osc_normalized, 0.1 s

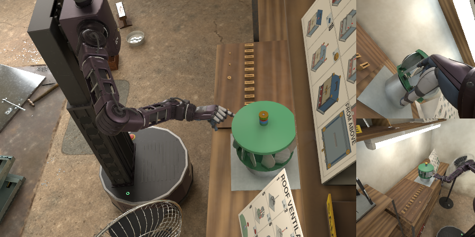R 500 -356 132, 64 -29 -72, 75 -1 67, 61, tips 13 -11 103, 13 88 104, 6 37 63, -8 34 56, -18 32 50. Base. Camera 531 -1294 1356, -13 62 -77, 98 -2 -18

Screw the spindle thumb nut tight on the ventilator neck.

[0.035, 0.032, -0.001, -0.058, -0.002, -0.004, -0.49, 0.000, 0.000, 0.000, 0.000, 0.000, 0.000, 0.000, 0.000, 0.000, 0.000, 0.000, 0.000, 0.000, 0.000, 0.000, 0.000, 0.000, 0.000]
